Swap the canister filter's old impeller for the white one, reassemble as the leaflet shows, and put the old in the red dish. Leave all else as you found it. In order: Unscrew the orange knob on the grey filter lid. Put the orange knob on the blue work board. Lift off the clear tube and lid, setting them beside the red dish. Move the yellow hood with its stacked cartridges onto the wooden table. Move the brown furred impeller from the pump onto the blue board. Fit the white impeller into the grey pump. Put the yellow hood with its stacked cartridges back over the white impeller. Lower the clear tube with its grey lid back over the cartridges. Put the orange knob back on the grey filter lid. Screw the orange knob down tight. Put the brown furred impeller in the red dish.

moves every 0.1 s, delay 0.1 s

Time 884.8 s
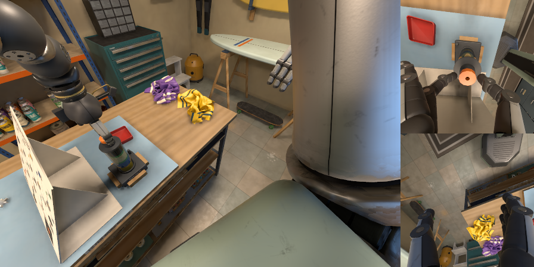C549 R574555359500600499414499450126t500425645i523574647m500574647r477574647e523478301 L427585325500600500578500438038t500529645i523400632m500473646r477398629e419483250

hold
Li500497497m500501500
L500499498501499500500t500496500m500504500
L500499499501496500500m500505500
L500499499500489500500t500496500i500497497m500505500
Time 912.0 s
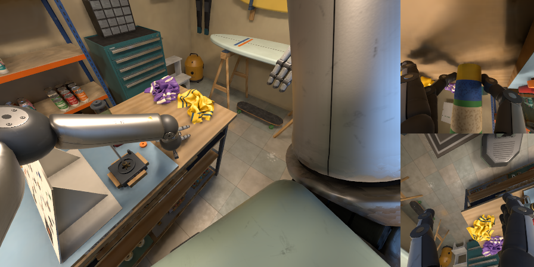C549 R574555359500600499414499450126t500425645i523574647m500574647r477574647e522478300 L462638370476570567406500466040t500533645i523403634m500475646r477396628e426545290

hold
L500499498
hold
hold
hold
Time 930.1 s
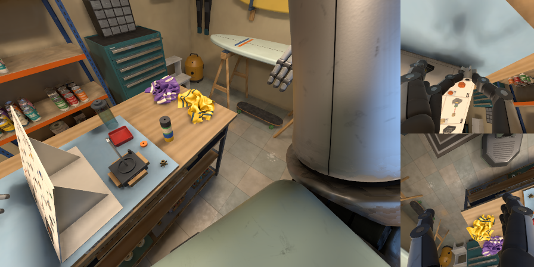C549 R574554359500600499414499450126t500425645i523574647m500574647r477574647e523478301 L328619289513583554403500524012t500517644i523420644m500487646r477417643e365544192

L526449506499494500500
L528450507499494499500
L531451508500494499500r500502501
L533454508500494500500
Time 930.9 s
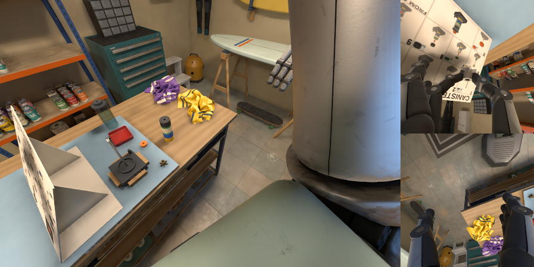C549 R574554359500600499414499450126t500425645i523574647m500574647r477574647e523478301 L350580296503583555400500506012t500517644i523422645m500487646r477420645e367535188

L546465513500491500500
L548471514500490500500e506470520
L551476516500489499500e510463521
L553484517500488499500e513460525
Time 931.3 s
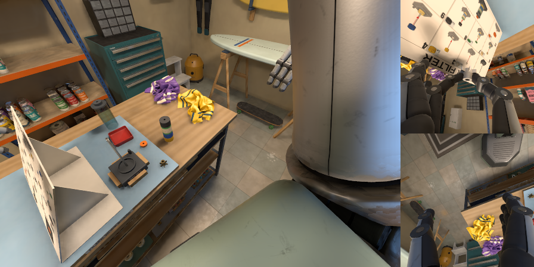C549 R574555359500600499414499450126t500425645i523574647m500574647r477574647e523478301 L368565302496583555400500492012t500517644i523422645m500487646r477421645e369525194

L554492517500488500500e517459529
L554501517500487500500e520461534
L553508518500487499500e522466541
L551515518500487499500e525469547
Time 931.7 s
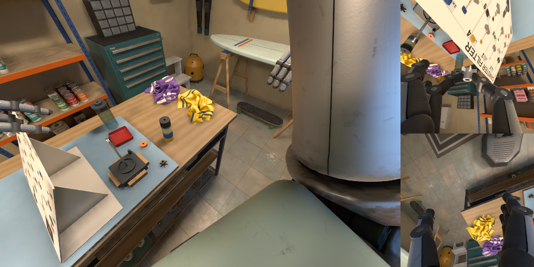C549 R574555359500600499414499450126t500425645i523574647m500574647r477574647e523478301 L393560311484583553404500472012t500517644i523422645m500487646r477421645e376507206

L550521517500487499500e532468549
L548525515500487500500e536473551
L545527514500487500500e536483555
L540526512501490499500e532492550
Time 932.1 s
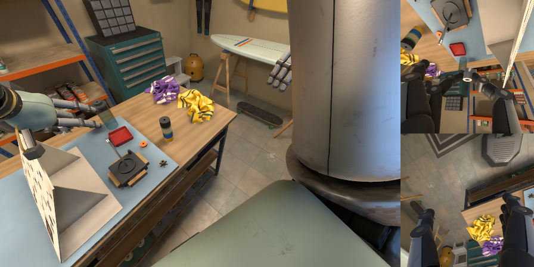C549 R574555359500600499414499450126t500425645i523574647m500574647r477574647e523478301 L414569319474584548411500454012t500517644i523422645m500487646r477421645e389493227

L531521509501492499500e530494538
L520514505500495500500e526493523
L512507502500497500500e519493511
L506502499e509496504
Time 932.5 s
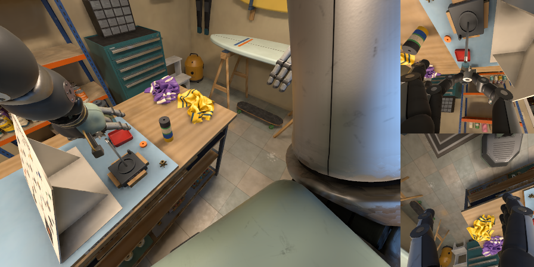C549 R574555359500600499414499450126t500425645i523574647m500574647r477574647e522478301 L427578323468584545418500443012t500517644i523422645m500487646r477421645e402489243

L501500498e501499501
hold
hold
hold
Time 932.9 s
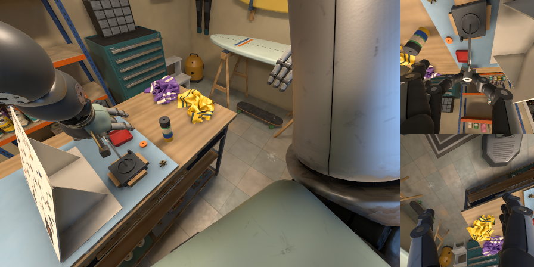C549 R574555359500600499414499450126t500425645i523574647m500574647r477574647e523478301 L429579324468584545419500442012t500517644i523422645m500487646r477421645e405488245

hold
hold
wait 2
L499500498
L498500498
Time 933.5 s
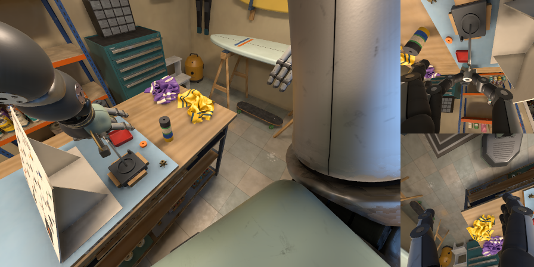C549 R574555359500600499414499450126t500425645i523574647m500574647r477574647e523478301 L429579324468584545419500442012t500517644i523422645m500487646r477421645e405488244

hold
L500499498
hold
hold
L500500498
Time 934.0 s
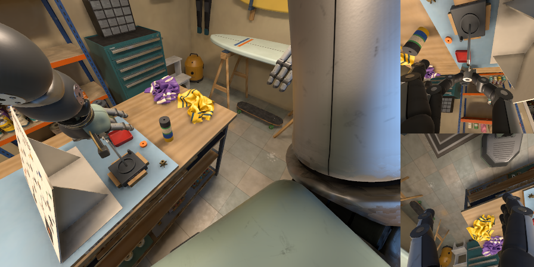C549 R574555359500600499414499450126t500425645i523574647m500574647r477574647e523478301 L428579324468584545419500442012t500517644i523422645m500487646r477421645e404488244

L500502498
L499504499
L500505499
L500505499
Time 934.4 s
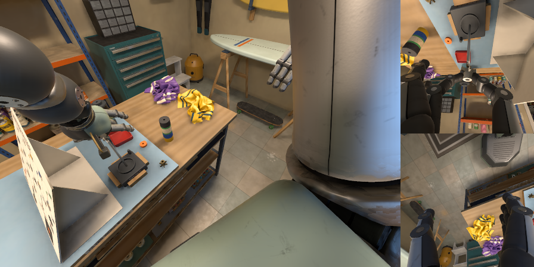C549 R574555359500600499414499450126t500425645i523574647m500574647r477574647e523478301 L428581324468584545419500442012t500517644i523422645m500487646r477421645e404489245

L500505498
L500505498
L500504498
L500504499
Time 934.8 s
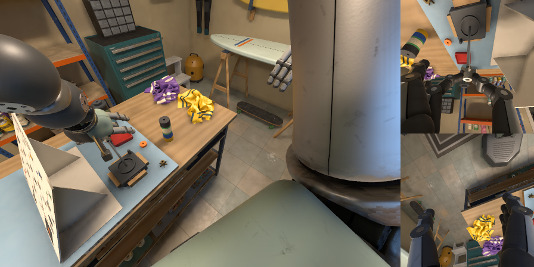C549 R574555359500600499414499450126t500425645i523574647m500574647r477574647e523478301 L428583323468584545419500442012t500517644i523422645m500487646r477421645e404490246

L500505499
L500506499
L499505498
L499505498
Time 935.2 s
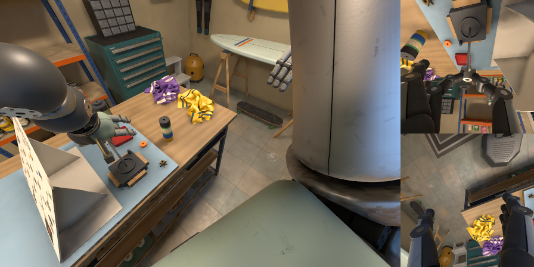C549 R574555359500600499414499450126t500425645i523574647m500574647r477574647e523478301 L428586324468584545419500442012t500517644i523422645m500487646r477421645e404491247

L500504499
hold
hold
L500503498
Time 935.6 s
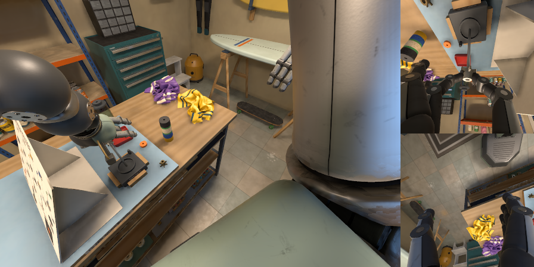C549 R574555359500600499414499450126t500425645i523574647m500574647r477574647e523478301 L428587324468584545419500442012t500517644i523422645m500487646r477421645e404492249

L499507498
L499515499
L500523499e499510513
L500529499e500512516
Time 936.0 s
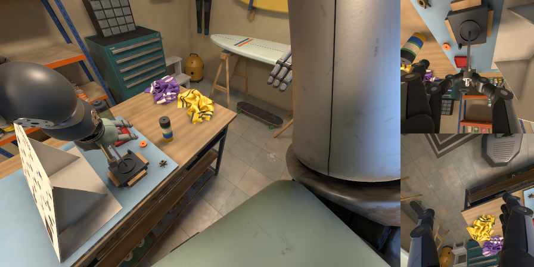C549 R574555359500600499414499450126t500425645i523574647m500574647r477574647e523478301 L428592324468584545419500442012t500517644i523422645m500487646r477421645e403493251

L500531499e500515518
L500532499e499518519
L500533499e499519519
L499533499e500520518
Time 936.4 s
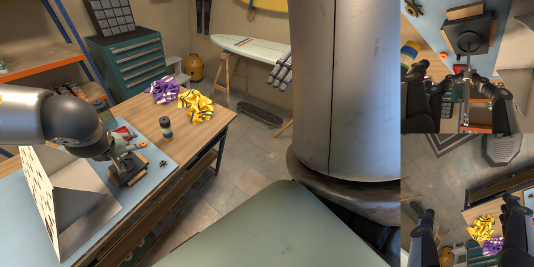C549 R574555359500600499414499450126t500425645i523574647m500574647r477574647e523478301 L428604324468584545419500442012t500517644i523422645m500487646r477421645e404500258

L499532499e500520517
L499530499e500520516
L500526499e500518514
L499520499e500515511
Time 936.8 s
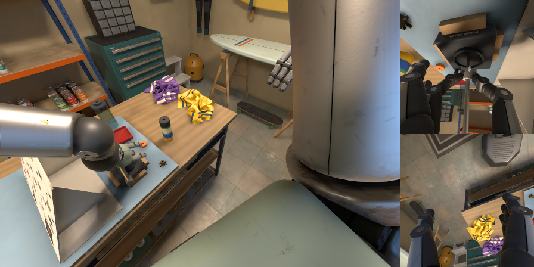C549 R574555359500600499414499450126t500425645i523574647m500574647r477574647e523478301 L428620324468584545419500442012t500517644i523422645m500487646r477421645e404508266

L499514499e499511507
L499509499e499507504
L499505499
hold
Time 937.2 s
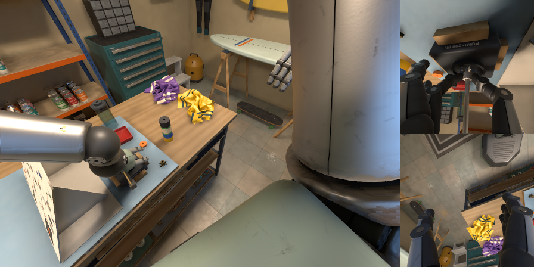C549 R574555359500600499414499450126t500425645i523574647m500574647r477574647e523478301 L428626324468584545419500442012t500517644i523422645m500487646r477421645e404513269

L499501500
hold
hold
L499500499
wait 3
L500499499
hold
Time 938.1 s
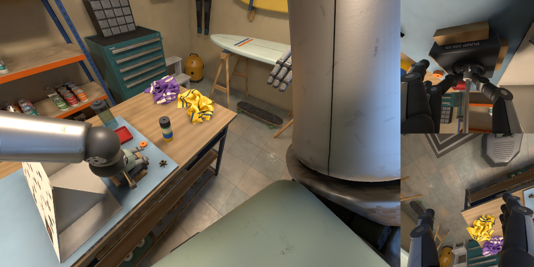C549 R574555359500600499414499450126t500425645i523574647m500574647r477574647e523478301 L428626324468583545419500442012t500517644i523422645m500487646r477421645e404513269

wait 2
L499500499t500495498m500508497r500501500
L499501500500501500500t500498499m500503499r500501500
Lt500501500m500499500r500499500
L499501499500501500500r500499500
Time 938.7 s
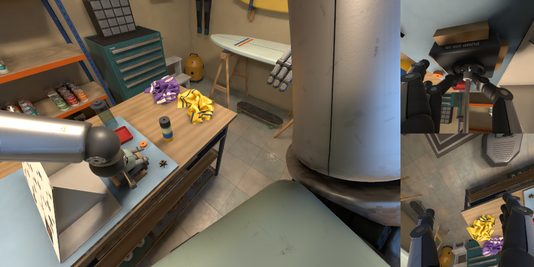C549 R574555359500600499414499450126t500425645i523574647m500574647r477574647e523478301 L428626324468584545418500442013t500517645i523422645m500487646r477422645e404513269

Lt500501500m500499500
L500500499t500501500m500499500
L501497497t500504500m500496500
L504492494500499500500t500508500i500491495m500490501r500492495
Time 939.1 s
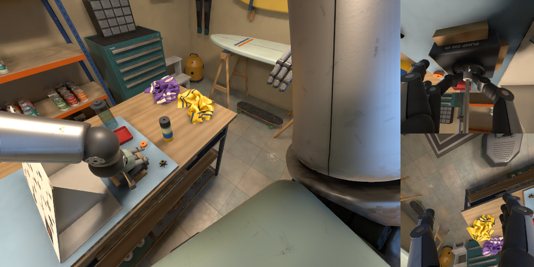C549 R574555359500600499414499450126t500425645i523574647m500574647r477574647e523478301 L428626324469584545418500443016t500519645i523422645m500485645r477420645e404513269

L510483491501499500500t500511500i500483491m500488501r500485491
L517475490501500501500t500512500m500487501r500483489
L528471496501501501500t500512500i500487492m500488500r500487491
L539472505502502501500t500512500i500490492m500488500r500491493e532481506
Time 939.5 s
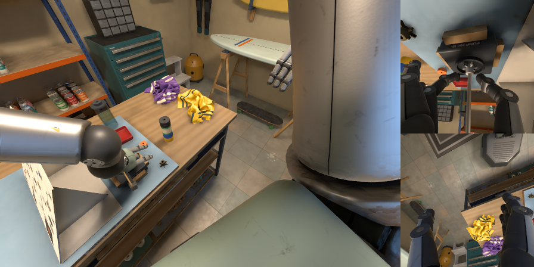C549 R574555359500600499414499450126t500425645i523574647m500574647r477574647e523478301 L431621321468583545418501442033t500526645i523411639m500476646r477410639e407508268

L545478513502505502500t500512500m500488500r500494495e538487511
L546487520503507502500t500513500m500488500e538496515
L542501524504509502500t500513500i500496496m500488500r500498498e534507519
L537514527505510502500t500513500i500496496m500488500e530516522
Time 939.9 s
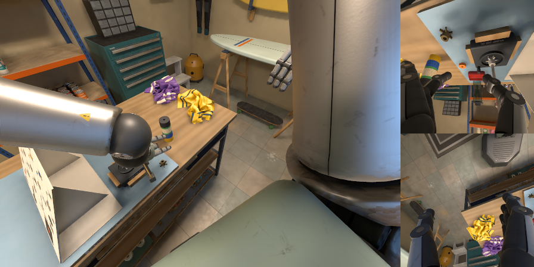C549 R574555359500600499414499450126t500425645i523574647m500574647r477574647e522478301 L450610327469581550415500448064t500541645i523402633m500460647r477399630e422502272

L529524531506510503500t500511500m500490500r500499499e526525523
L522530535506509503500m500493500e516536524
L515532538506507502500e501551525
L510530539506505502500e490558522
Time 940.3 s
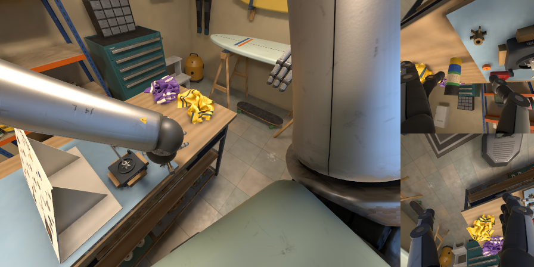C549 R574555359500600499414499450126t500425645i523574647m500574647r477574647e522478301 L464619341474575560408499460089t500554645i523402633m500448647r477398629e433513282

L503525535505503501500i500496496e489551515
L499518528504502501500e490538508
L498510518e492525504
L498505509502500500500e494516502
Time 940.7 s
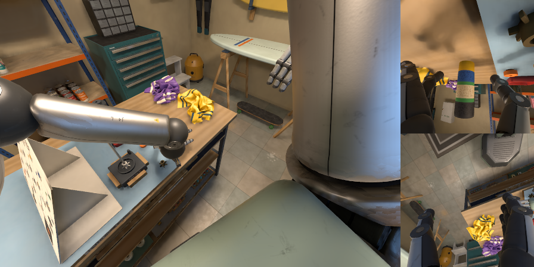C549 R574555359500600499414499450126t500425645i523574647m500574647r477574647e522478300 L466629355475571565407499464091t500555645i523402633m500446647r477398629e430533289

L498501503i500494494e495508500
hold
Li500496496
Li500496496
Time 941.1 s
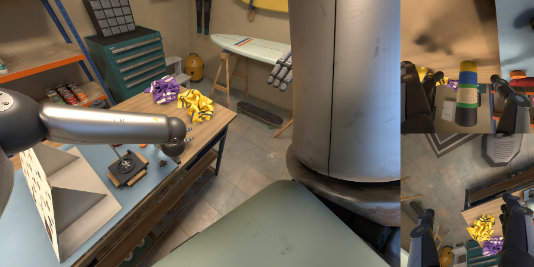C549 R574555359500600499413499450126t500425645i523574647m500574647r477574647e522478300 L466631360475570567406500465092t500556645i523402633m500446647r477398629e429537289

hold
Li500496496
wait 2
L498503503t500497500m500503500
L496506509t500493500m500507500
L494509514t500490500m500510500
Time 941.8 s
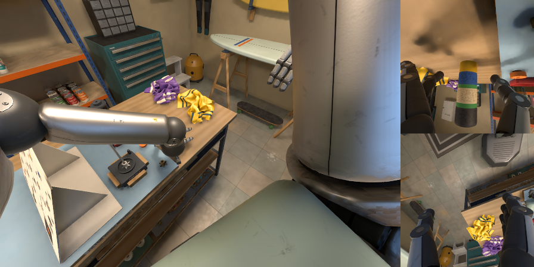C549 R574555359500600499414499450126t500425645i523574647m500574647r477574647e522478300 L465632360475570567406500465091t500555645i523402633m500446647r477398629e428537289

L493510517500501500500t500490500m500511500e496515502
L494510515t500492500m500511500e494519502
L494508512t500494500m500512500e495515501
L496505507t500495500m500512500e497509500
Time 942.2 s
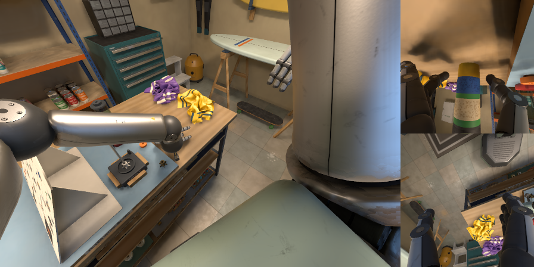C549 R574555359500600499414499450126t500425645i523574647m500574647r477574647e522478300 L463637367475570567406499465070t500546645i523402633m500458647r477398629e427543290

L498501504500501500500t500494500m500512500
Lt500492500m500505500
Lt500490500m500505500
Lt500488500
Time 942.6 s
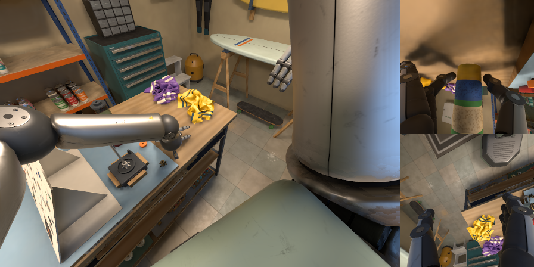C549 R574555359500600499414499450126t500425645i523574647m500574647r477574647e522478300 L462638370475570567406499466053t500541645i523402633m500470647r477398629e426545290

L500500499501499500500t500495499i500496497m500510498r500501501
Lt500489497i500499499m500522493r500505505
L500499498t500482494i500502502m500534486r500506505
Lt500479493i500506505m500534485r500506505
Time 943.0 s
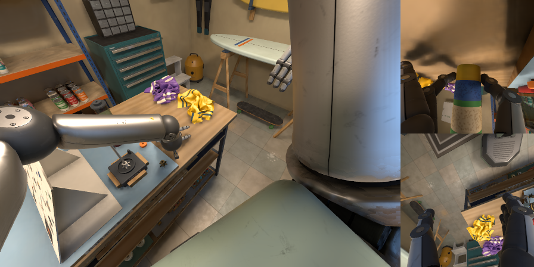C549 R574555359500600499414499450126t500425645i523574647m500574647r477574647e522478300 L462639370475570567406499465042t500533645i523400632m500474646r477399630e427546290

Lt500477493i500506505m500534485r500506505
Lt500478494i500506505m500533487r500506505
L500494499i500506504m500532487r500507505
L499488499t500479494
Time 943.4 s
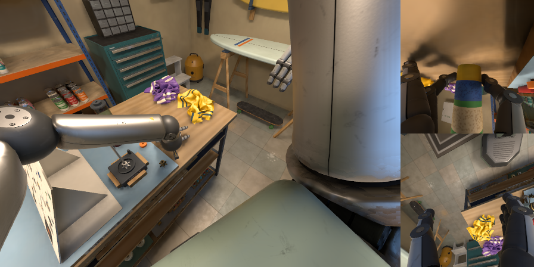C549 R574555359500600499414499450126t500425645i523574647m500574647r477574647e522478300 L462639370475570567406499465040t500533645i523406636m500475646r477405636e427546290

L499479498t500480494i500503502m500531487
L498471496500499500500t500481495i500504503m500530488r500503502
L494461493500497500500i500504503r500503502e495476495
L490454490500496500500i500502501e493472493
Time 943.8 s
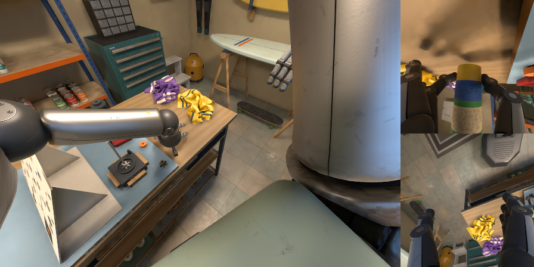C549 R574555359500600499414499450126t500425645i523574647m500574647r477574647e522478300 L462633369475570567406499465040t500533645i523411640m500475646r477411640e425541289

L487450487500495500500i500499499m500529488e490470490
L485450485500495500500e494463488
L484450483500494500500e502451484
L484451480500493500500e508444479
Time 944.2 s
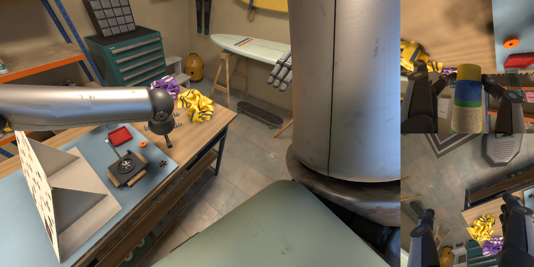C549 R574555359500600499414499450126t500425645i523574647m500574647r477574647e522478300 L456611365471570565409500459040t500533645i523416643m500475646r477414642e421527284

L483453477500493500500e508446475
L483455474500493500500e506450471
L480457470499493500500e500458469
L479462467499494500500e498461466
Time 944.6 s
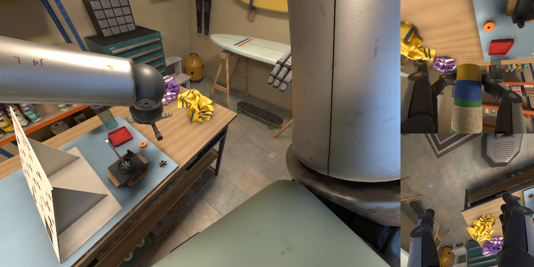C549 R574555359499600499413499450126t500425645i523574647m500574647r477574647e522478300 L449591356465570562413500451040t500533645i523416643m500475646r477414642e424503274

L477470463500495500500e492468466
L475477460500496500500e489472465
L474487458500497500500e488477465
L474495459e484485469
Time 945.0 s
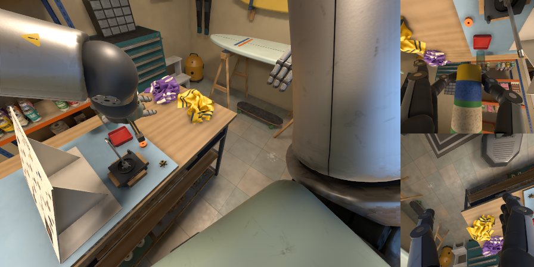C549 R574555359500600499414499450126t500425645i523574647m500574647r477574647e522478301 L440578340460570560417500444040t500533645i523416643m500475646r477414642e420489258

L478502465499499500500e481495477
L482505473499499500500e483500485
L488506483e490501493
L493506491500499500500
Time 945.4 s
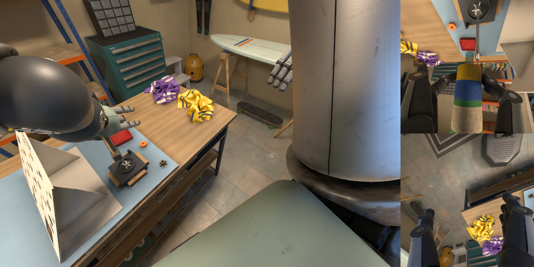C549 R574555359500600499414499450126t500425645i523574647m500574647r477574647e523478301 L431578326460570559418500443040t500533645i523416643m500475646r477414642e414484247

L498511495
L500515497
L500514498
L500509499
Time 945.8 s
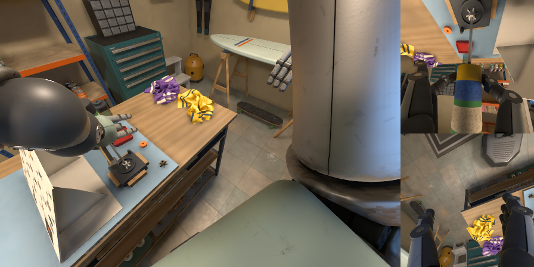C549 R574555359500600499414499450126t500425645i523574647m500574647r477574647e523478301 L429582323459570558418500442040t500533645i523416643m500475646r477414642e412486249

L500504499
hold
L500499498
hold
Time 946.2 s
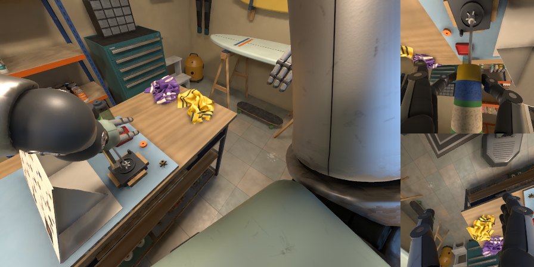C549 R574555359500600499414499450126t500425645i523574647m500574647r477574647e523478301 L429586324459570558418500442040t500533645i523416643m500475646r477414642e413487251

hold
hold
hold
L500500498
L500502498501500501500
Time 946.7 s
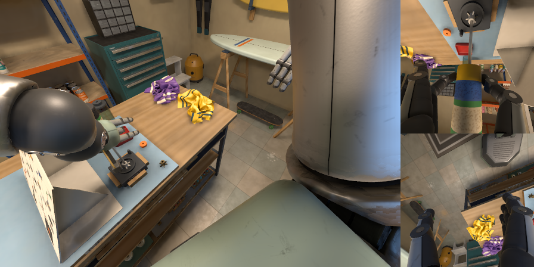C549 R574555359500600499414499450126t500425645i523574647m500574647r477574647e523478301 L429586324459570558418500442040t500533645i523416643m500475646r477414642e413487251

L500504499
L501505499
L500504499
L500502498
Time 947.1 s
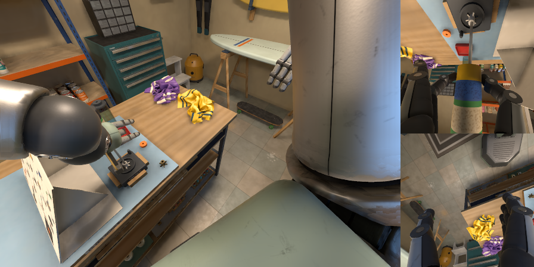C549 R574555359500600499414499450126t500425645i523574647m500574647r477574647e523478301 L429587324458569559418500442040t500533645i523416643m500475646r477414642e414488253

hold
L500500498
hold
hold
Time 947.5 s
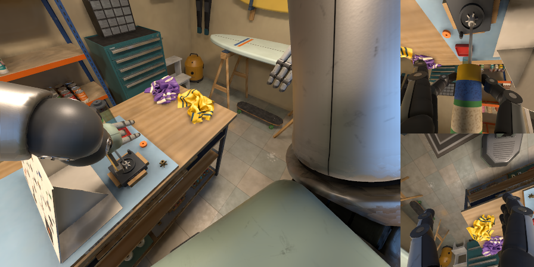C549 R574555359500600499414499450126t500425645i523574647m500574647r477574647e523478301 L429588324458569559418500442040t500533645i523416643m500475646r477414642e414489254

hold
L500501498
L500503498
L500504498
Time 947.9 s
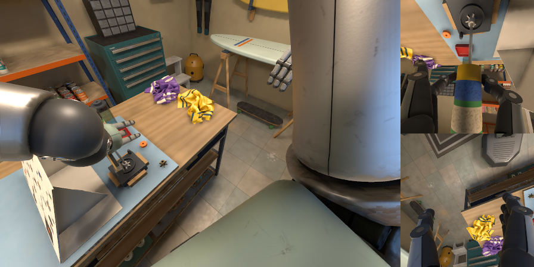C549 R574555359500600499414499450126t500425645i523574647m500574647r477574647e523478301 L429589324458569559418500442040t500533645i523416643m500475646r477414642e414489254

L499505498
L499504499
L500502499
L500501498
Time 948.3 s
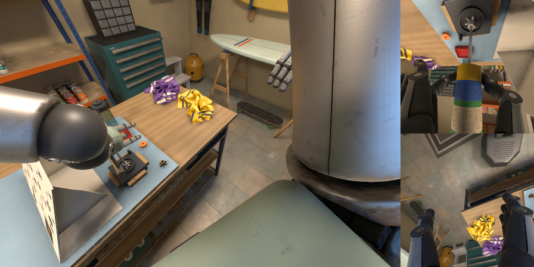C549 R574555359500600499414499450126t500425645i523574647m500574647r477574647e523478301 L429591324458569559418500442040t500533645i523416643m500475646r477414642e414490256

hold
L500500498
hold
hold
hold
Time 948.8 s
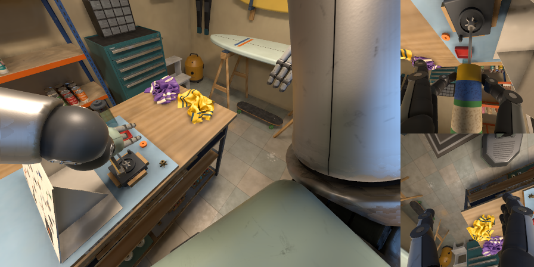C549 R574555359500600499414499450126t500425645i523574647m500574647r477574647e523478301 L429592324458569559418500442040t500533645i523416643m500475646r477414642e414491256

L500501499
L500505499
L500510498e504505508
L500514498e505507511
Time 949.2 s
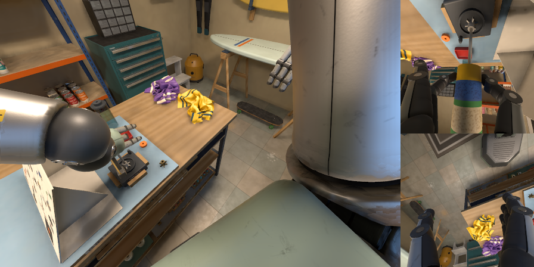C549 R574555359500600499414499450126t500425645i523574647m500574647r477574647e523478301 L429593324458569559418500442040t500533645i523416643m500475646r477414642e414491257

L500516498e504509513
L500516499500500500500e503511513
L500516499
L500516498
